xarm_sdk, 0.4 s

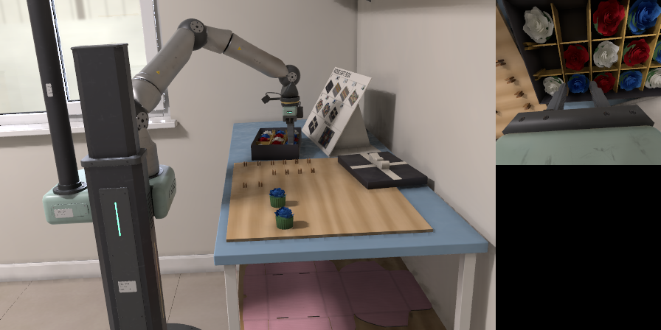R 387 -488 57, 0 0 -100, 99 -15 0, 45. Camera -1297 -344 475, 96 1 -29, -1 -100 -6
arm.set_servo_cartesian([387.2, -488.5, 56.8, 180.0, 0.0, 81.6])
arm.set_gripper_position(350)

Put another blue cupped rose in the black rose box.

arm.set_servo_cartesian([343.2, -481.2, 102.7, 180.0, 0.1, 81.2])
arm.set_gripper_position(389)
